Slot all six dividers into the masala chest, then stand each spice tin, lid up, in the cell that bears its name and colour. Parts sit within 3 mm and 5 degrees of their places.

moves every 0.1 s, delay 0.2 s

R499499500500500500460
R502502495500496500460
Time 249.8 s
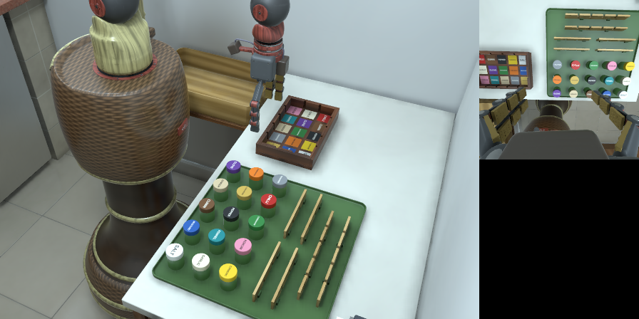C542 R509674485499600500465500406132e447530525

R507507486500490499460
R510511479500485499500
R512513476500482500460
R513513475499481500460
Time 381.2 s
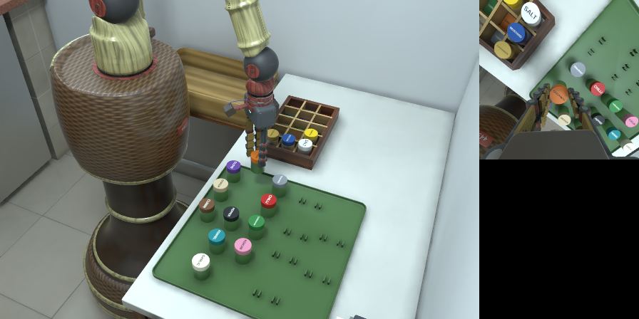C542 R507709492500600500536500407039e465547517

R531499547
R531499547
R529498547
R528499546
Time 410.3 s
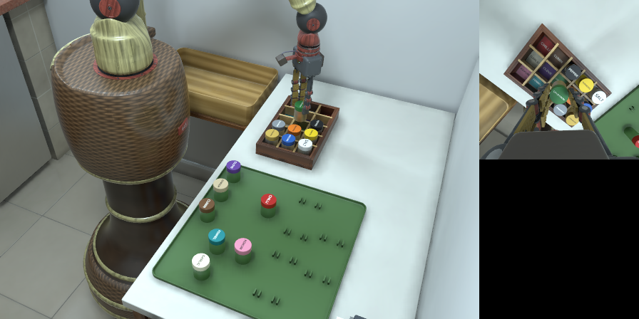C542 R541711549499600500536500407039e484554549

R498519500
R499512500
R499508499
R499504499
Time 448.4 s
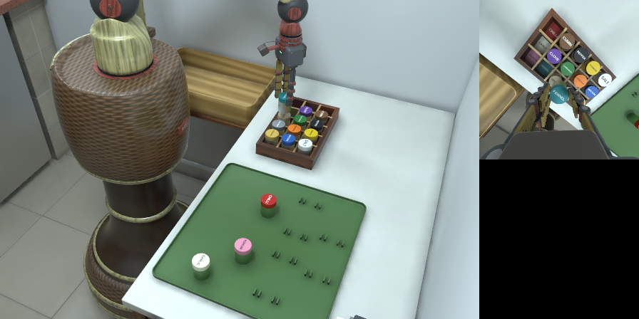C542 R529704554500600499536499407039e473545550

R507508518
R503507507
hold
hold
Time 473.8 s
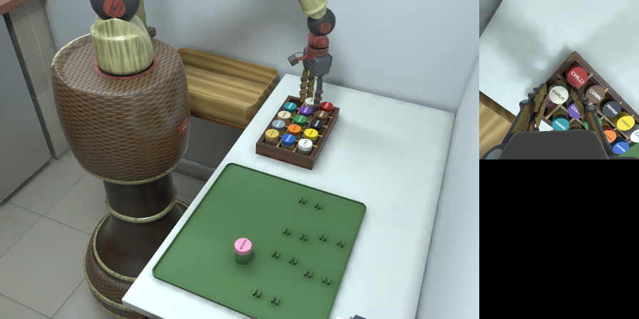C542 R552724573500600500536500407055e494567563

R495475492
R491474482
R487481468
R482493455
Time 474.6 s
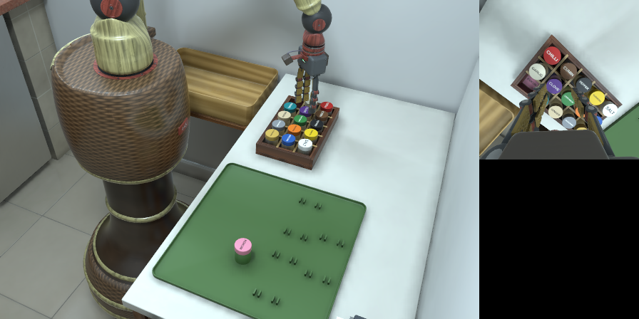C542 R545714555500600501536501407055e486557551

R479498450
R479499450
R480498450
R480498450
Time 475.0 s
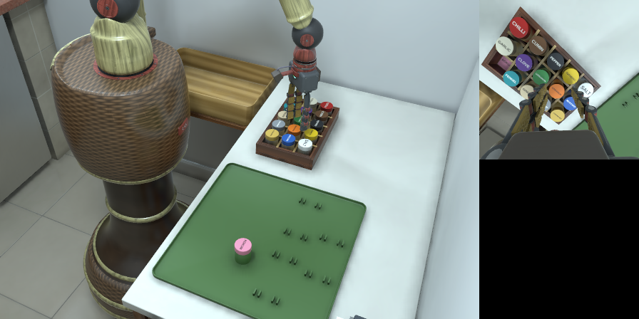C542 R537714533500600501536501407055e482555539

R480499450
R479499450
R479499450
R479498449
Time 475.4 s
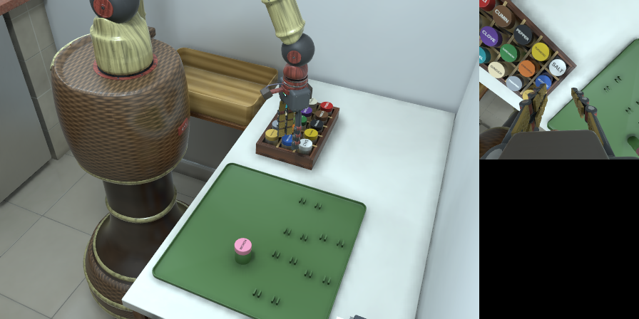C542 R529714511500600501536501407055e478554526

R479498449
R480499450
R480499450
R480499450
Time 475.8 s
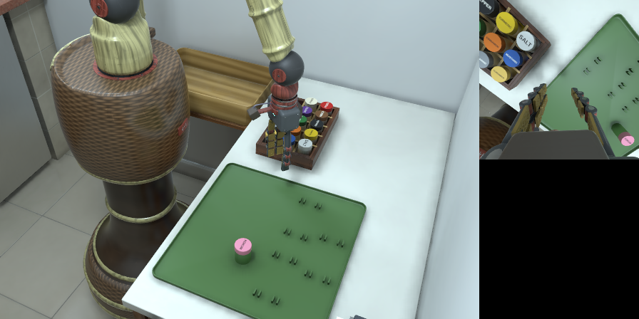C542 R520714489500600501536501407055e473554514

R480498450
R480498449
R480498450
R480499450
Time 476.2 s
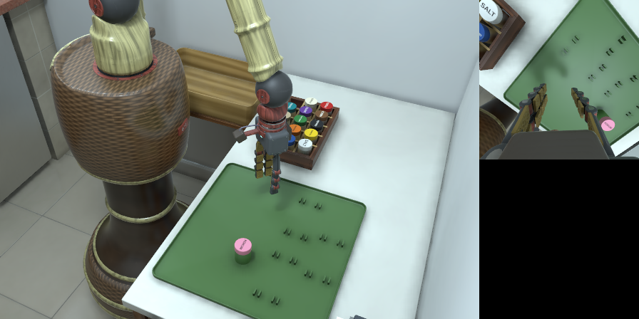C542 R512714468500600501536501407055e468556502

R480499451
R480498451
R481500453
R483504458
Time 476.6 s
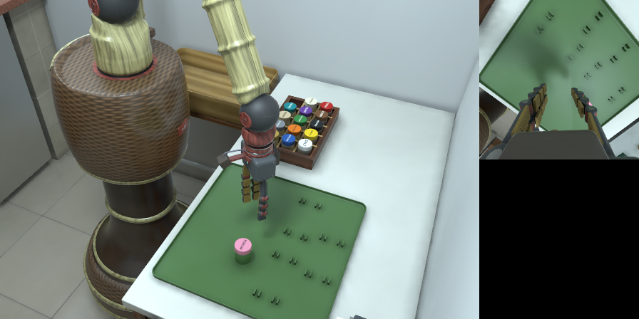C542 R504714446500600501536501407055e463559490

R489508471
R494510484
R498507495
hold
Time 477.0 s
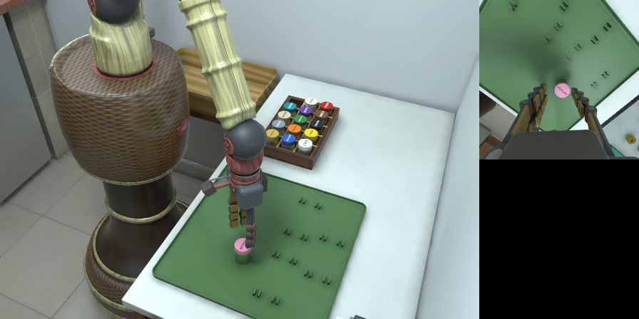C542 R497717428500600502536501407055e459564480

hold
hold
hold
hold
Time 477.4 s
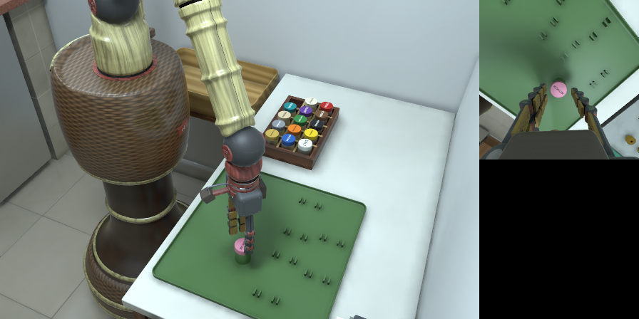C542 R497719426500600501536500407055e459566479

hold
R500499502
hold
hold
hold
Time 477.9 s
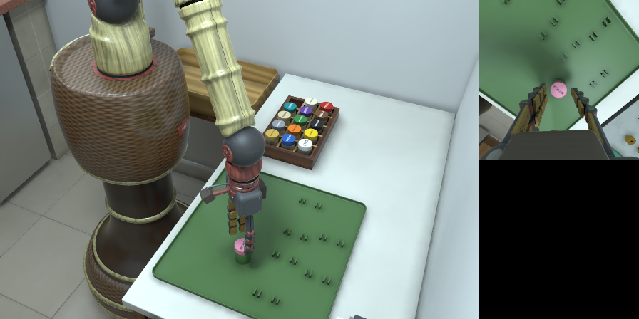C542 R497719426500600500536500407055e459566479

R499506502
R499514502499500500481
R500516502
R501511501
hold
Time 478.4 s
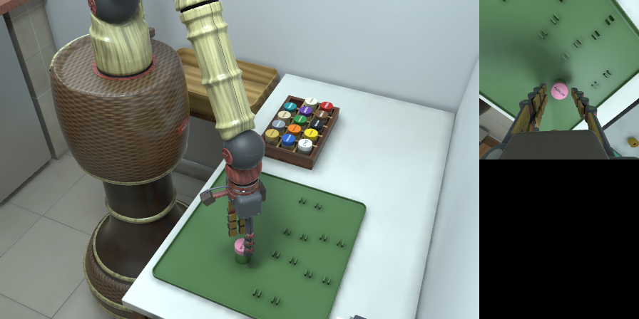C542 R497723427500600500536500407055e460569478

R499499501
hold
hold
hold
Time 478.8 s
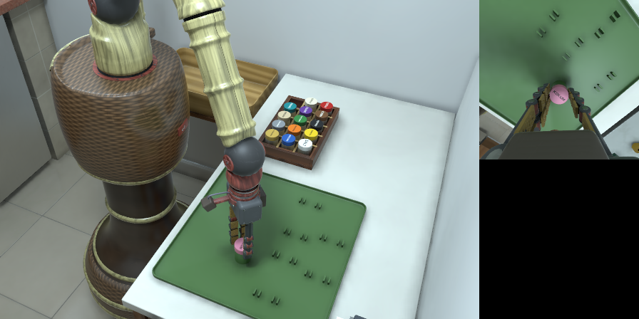C542 R497726427500600500536500407040e461571477

R500491501500500500496
R500482501
R500468501
R500460505
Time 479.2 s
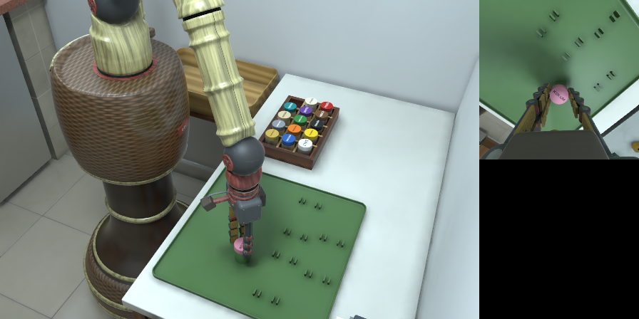C542 R497725427500600500536500407039e461570477

R503457516
R507463530
R512477541
R515490549
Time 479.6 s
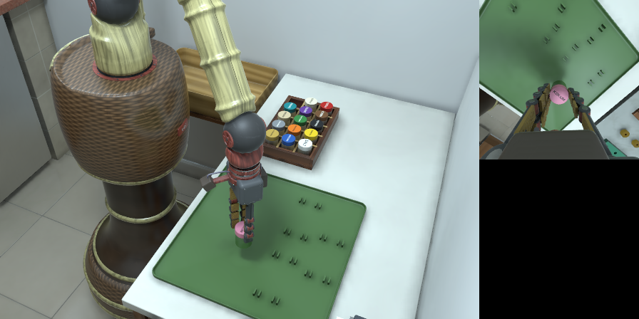C542 R498710429500600499536499407039e457559484

R515498552
R515498552
R514499552
R515499553
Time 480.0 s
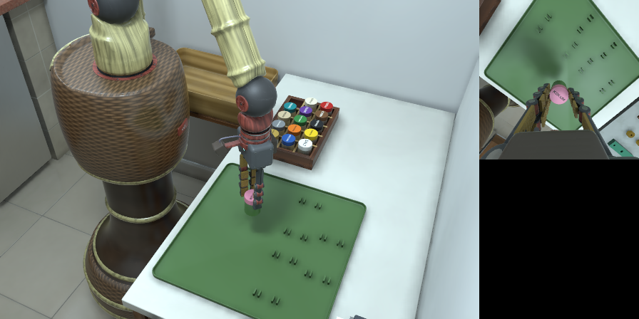C542 R503704449500600499536499407039e459552497

R515498553
R515498552
R515499552
R515499552
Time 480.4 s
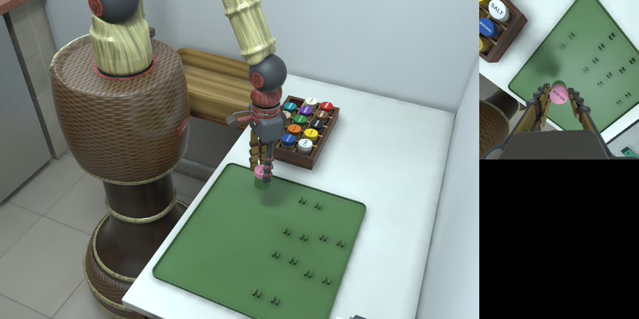C542 R510704471500600499536499407039e462548508

R515499553
R515498552
R514499552
R515499552
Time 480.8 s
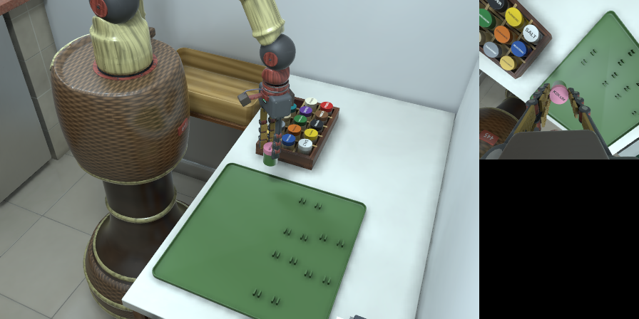C542 R516704494500600499536499407039e466546520

R515499552
R515499551
R514499551
R514498551
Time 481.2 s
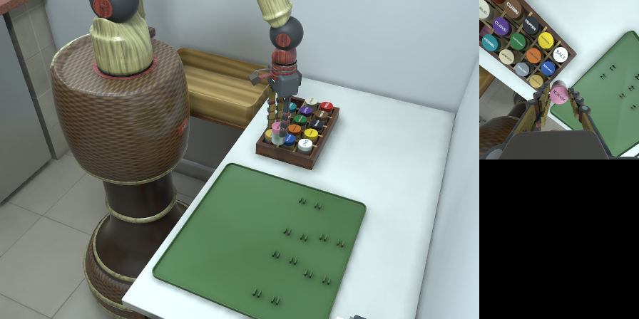C542 R522704517499600498536499407039e469545532

R515498551
R515499551
R515499552
R515499552
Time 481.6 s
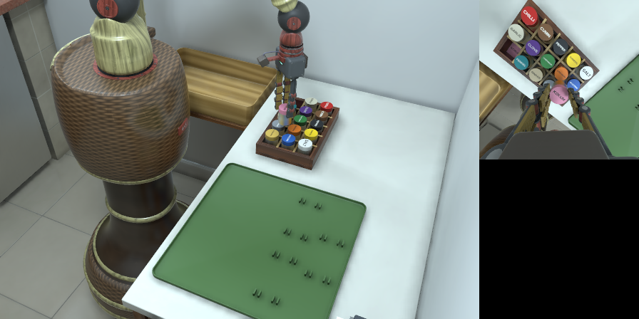C542 R529704539500600498536499407039e472546544

R515498551502500499500
R514499550
R513501545
R511505538
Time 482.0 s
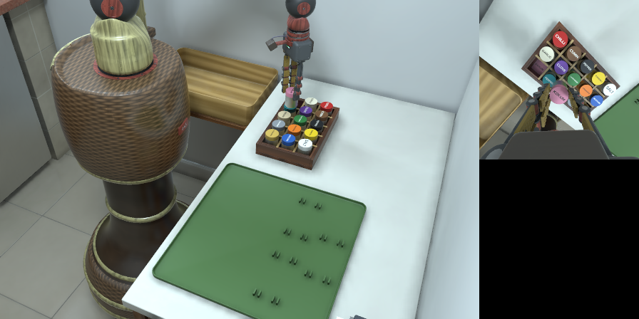C542 R535704562500600499536499407039e476548556

R507508524
R503508511
R500504502
hold
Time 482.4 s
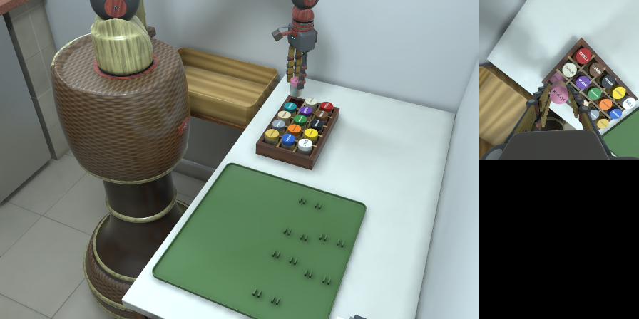C542 R540707578500600499536499407039e479552564

hold
R499498500
hold
hold
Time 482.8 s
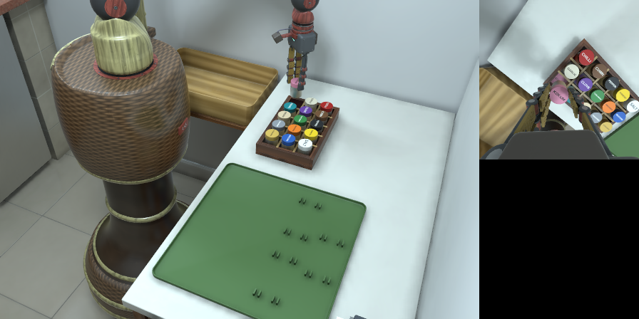C542 R540708578500600500536500407039e480553564

R499498499
R499498498
hold
hold
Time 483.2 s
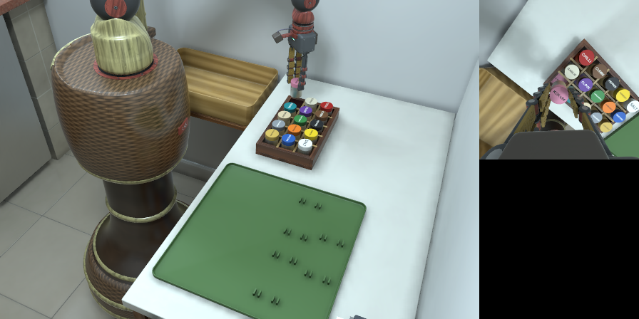C542 R540708579500600500536500407039e480553564

hold
R498505500
R499512499
R499519499
R499521499
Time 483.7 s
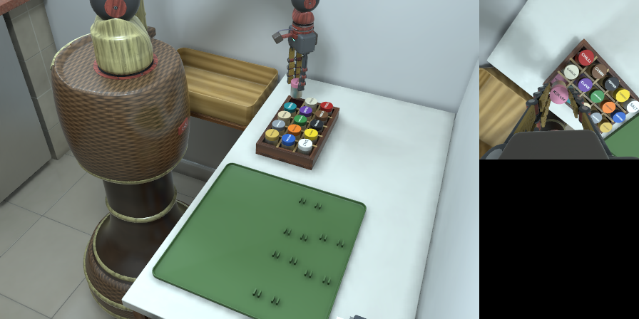C542 R540709578500600500536500407039e481553564

R498522500
R499519500
R499513500
R498508499
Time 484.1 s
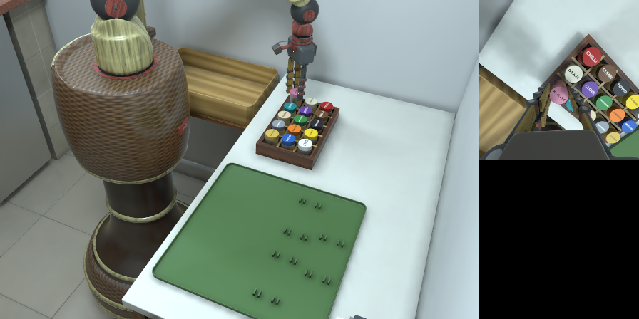C542 R540719578500600500536500407039e486560566

R498503499
R499501499500500500516
hold
hold
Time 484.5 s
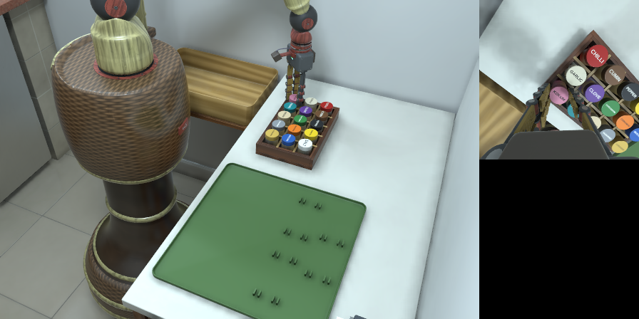C542 R540724578500600500536500407039e488563566

hold
hold
hold
hold
